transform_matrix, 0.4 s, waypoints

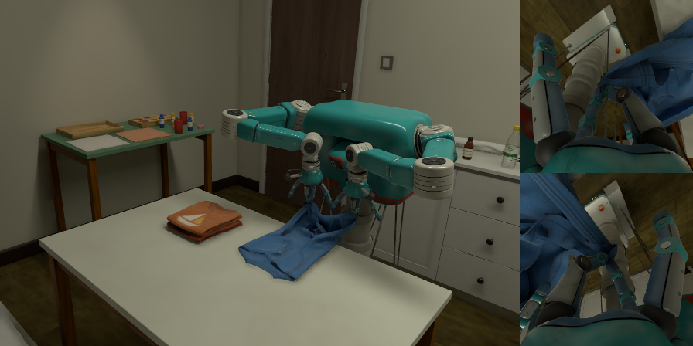R 229 -71 75, -10 -2 -99, -96 -26 11, 0, tips 0 -6 124, 76 0 121, 0 8 124, -75 0 122. L 221 106 79, -10 -2 -99, 96 26 -10, 0, tips 0 -1 123, 82 0 119, 0 -9 127, -76 0 122. Base. Camera 1380 717 655, -70 -63 -33, -68 74 3
right matrix: 0.260 -0.960 -0.104 0.229 -0.966 -0.260 -0.019 -0.071 -0.008 0.106 -0.994 0.075; gripper: 0.000; thumb: 0.000 -0.006 0.124; index: 0.076 0.000 0.121; middle: 0.000 0.008 0.124; ring: -0.075 0.000 0.122
left matrix: -0.257 0.961 -0.102 0.221 0.966 0.256 -0.021 0.106 0.006 -0.104 -0.995 0.079; gripper: 0.000; thumb: 0.000 -0.001 0.123; index: 0.082 0.000 0.119; middle: 0.000 -0.009 0.127; ring: -0.076 0.000 0.122
base: 0.000 0.000 0.000

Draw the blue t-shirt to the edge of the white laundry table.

right matrix: 0.267 -0.958 -0.105 0.227 -0.964 -0.266 -0.020 -0.068 -0.009 0.106 -0.994 0.054; thumb: 0.000 0.011 0.113; middle: 0.000 -0.014 0.110
left matrix: -0.273 0.957 -0.104 0.216 0.962 0.272 -0.022 0.105 0.007 -0.106 -0.994 0.056; thumb: 0.000 -0.014 0.113; index: 0.082 0.000 0.120; middle: 0.000 0.018 0.108
